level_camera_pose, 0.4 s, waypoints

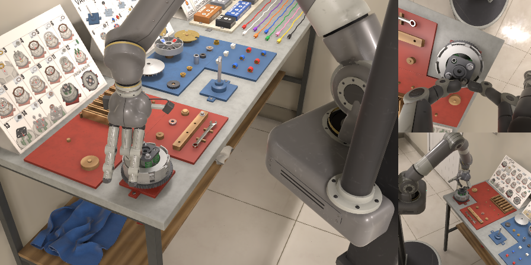R -156 750 893, 0 100 0, -16 0 -99, 11, tips 0 -19 158, 30 125 157, 0 16 160, -30 124 157. Base. Camera 862, 0 61 79, 100 -1 0
R461687473500600500484500401011t500500500i500500500m500500500r500500500 B500500500

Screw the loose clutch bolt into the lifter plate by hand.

R461688473500600501563500423012r500499500
